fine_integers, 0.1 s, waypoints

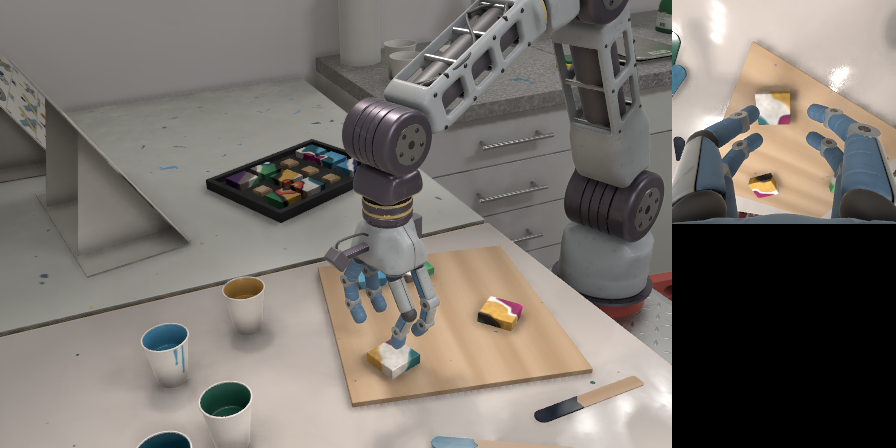R 825 182 962, 0 0 -100, 33 -94 0, 53, tips 18 -35 147, 18 34 146, -18 35 147, -18 -34 146. Camera 1116 843 1484, -29 -84 -47, -94 34 -5
82547,18213,96202,30950,5217,-1,5275,1842,-3466,14680,1842,3409,14641,-1842,3486,14703,-1842,-3440,14623

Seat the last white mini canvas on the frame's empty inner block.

82592,19478,95532,30969,5370,71,5237,1842,-3485,14683,1842,3437,14640,-1842,3503,14700,-1842,-3481,14626
